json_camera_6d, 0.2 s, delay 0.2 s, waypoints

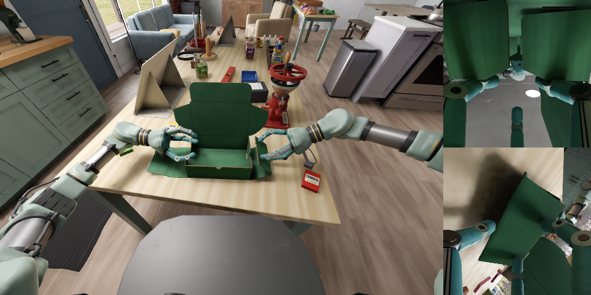R 162 15 594, -82 36 45, -57 -58 -58, 73, tips 0 -42 146, 39 23 147, -39 23 147. L -101 -11 578, 99 14 5, 0 -29 96, 59, tips 0 38 146, 32 -19 147, -33 -19 146. Base. Head 0 47. Camera 1297, 0 -68 -73
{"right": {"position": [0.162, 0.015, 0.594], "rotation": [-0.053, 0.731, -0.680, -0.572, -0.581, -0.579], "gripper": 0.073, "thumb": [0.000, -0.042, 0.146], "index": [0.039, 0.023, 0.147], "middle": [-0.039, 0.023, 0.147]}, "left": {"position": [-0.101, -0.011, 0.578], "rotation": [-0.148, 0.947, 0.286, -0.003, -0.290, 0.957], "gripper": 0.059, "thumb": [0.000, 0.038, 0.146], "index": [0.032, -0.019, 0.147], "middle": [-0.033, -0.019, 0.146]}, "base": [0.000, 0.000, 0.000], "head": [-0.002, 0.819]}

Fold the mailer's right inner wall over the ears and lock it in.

{"right": {"position": [0.110, 0.005, 0.586], "rotation": [-0.055, 0.729, -0.682, -0.705, -0.512, -0.491], "gripper": 0.054, "thumb": [0.000, -0.037, 0.146], "index": [0.031, 0.017, 0.145], "middle": [-0.030, 0.017, 0.146]}, "left": {"position": [-0.100, -0.001, 0.586], "rotation": [-0.137, 0.948, 0.288, -0.005, -0.292, 0.956], "gripper": 0.076, "thumb": [0.000, 0.039, 0.147], "index": [0.058, -0.017, 0.145], "middle": [-0.033, -0.019, 0.147]}, "base": [0.000, 0.001, 0.000], "head": [-0.001, 0.819]}
